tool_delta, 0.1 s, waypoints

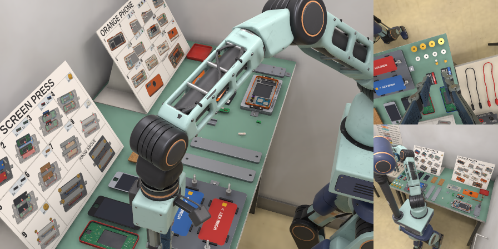R -34 752 519, -1 100 1, -34 1 -94, 30. Base. Camera 933, 1 64 76, 100 -2 0

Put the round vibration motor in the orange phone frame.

R502501507500501501492 B500500500
